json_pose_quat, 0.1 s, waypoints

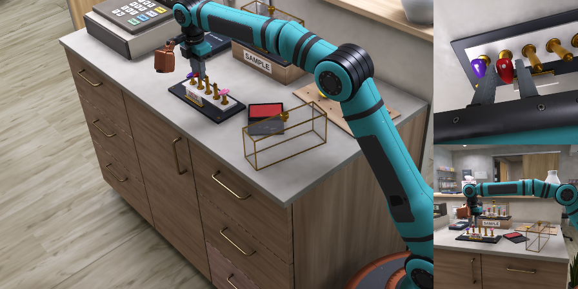R 769 511 938, 0 0 -100, -89 -47 0, 29. Base. Camera -875 661 1971, 77 -8 -63, -19 -98 -10
{"arm": {"position": [0.769, 0.511, 0.938], "rotation": [0.000, 0.856, -0.517, 0.000], "gripper": 0.029}, "base": [0.000, 0.000, 0.000]}

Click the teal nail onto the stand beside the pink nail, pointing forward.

{"arm": {"position": [0.768, 0.509, 0.951], "rotation": [0.002, 0.856, -0.517, 0.000]}, "base": [0.000, 0.000, -0.001]}
